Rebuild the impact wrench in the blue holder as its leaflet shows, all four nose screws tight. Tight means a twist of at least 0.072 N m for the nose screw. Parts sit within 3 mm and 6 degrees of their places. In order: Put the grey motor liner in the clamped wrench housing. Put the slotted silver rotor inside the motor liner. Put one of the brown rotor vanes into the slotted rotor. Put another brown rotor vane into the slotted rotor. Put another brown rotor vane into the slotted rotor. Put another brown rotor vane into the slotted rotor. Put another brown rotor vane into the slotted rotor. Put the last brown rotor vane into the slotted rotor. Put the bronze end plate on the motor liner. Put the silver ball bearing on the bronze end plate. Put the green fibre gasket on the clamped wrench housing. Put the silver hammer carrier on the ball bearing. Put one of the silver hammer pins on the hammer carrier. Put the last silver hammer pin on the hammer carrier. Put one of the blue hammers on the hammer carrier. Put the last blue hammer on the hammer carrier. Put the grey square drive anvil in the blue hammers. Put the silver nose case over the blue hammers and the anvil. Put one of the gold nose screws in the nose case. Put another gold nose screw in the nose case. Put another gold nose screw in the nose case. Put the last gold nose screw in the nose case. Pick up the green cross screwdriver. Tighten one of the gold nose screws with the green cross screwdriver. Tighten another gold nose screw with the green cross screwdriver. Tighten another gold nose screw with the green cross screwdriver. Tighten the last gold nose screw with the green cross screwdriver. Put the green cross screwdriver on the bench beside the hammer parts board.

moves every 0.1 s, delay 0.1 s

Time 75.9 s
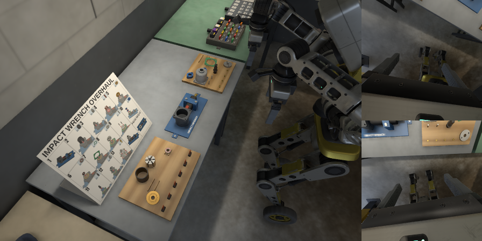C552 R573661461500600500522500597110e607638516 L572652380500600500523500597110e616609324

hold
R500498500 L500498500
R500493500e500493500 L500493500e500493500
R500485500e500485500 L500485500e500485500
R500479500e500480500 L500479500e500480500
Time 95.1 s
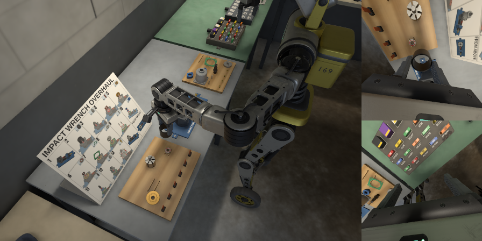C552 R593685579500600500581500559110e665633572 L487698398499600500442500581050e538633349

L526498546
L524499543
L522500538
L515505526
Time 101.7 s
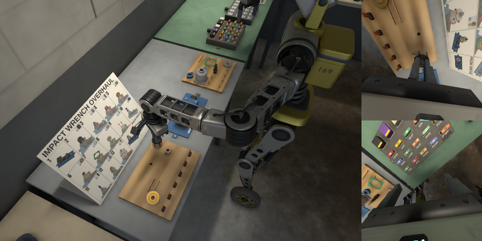C552 R593685579500600500581500559110e665634572 L479698385500600500442500581011e540634347

L525493544
Re500500499 L525493544e492495508
L526493544
L525492543
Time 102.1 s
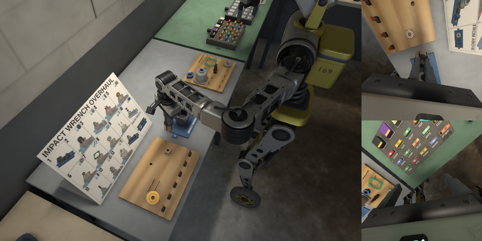C552 R593685579500600500581500559110e665634572 L490695405500600500442500581011e536632351

L524493541
L521496536
L514503524
L507508512
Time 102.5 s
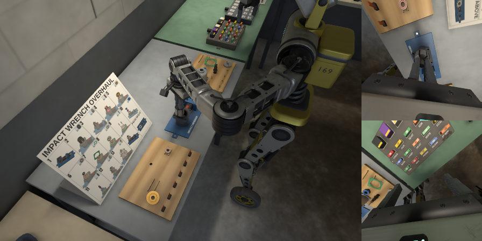C552 R593685579500600500581500559110e665634572 L499693420500600500442500581011e532632356

L503507505
hold
hold
hold
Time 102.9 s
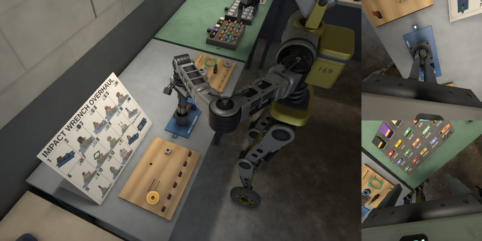C552 R593685579500600500581500559110e665634572 L501696424500600500442500581011e530633358

L500500500
L500502500499500500500
L500504500
L500504500
L500505500
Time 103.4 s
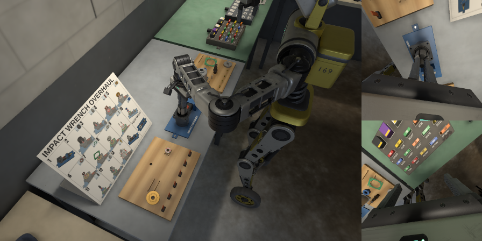C552 R593685579500600500581500559110e665634572 L501697424500600499442501581011e530634358

L500507500
L500510500
L501512500
L501513500
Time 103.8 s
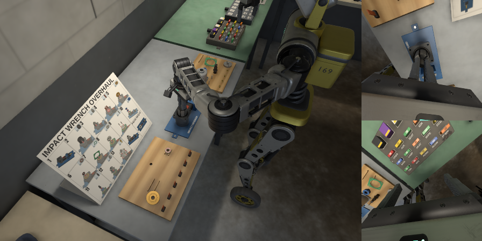C552 R593685579500600500581500559110e665634572 L501701424500600499442501581011e530635359

L500513500
L500513500e499500501
L500512500
hold
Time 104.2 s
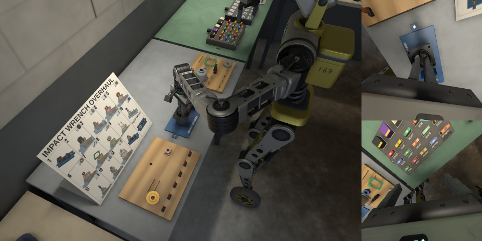C552 R593685579500600500581500559110e665634572 L501707423500600499442501581011e529636359

L501501500
hold
L500499500
L500500500500500500514
L500500500500500500506
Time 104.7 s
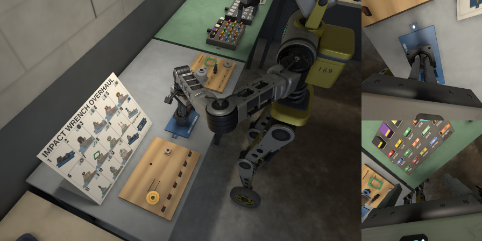C552 R593685579500600500581500559110e665634572 L501709424500600499442501581011e529636360

hold
hold
L500499500
L500491500
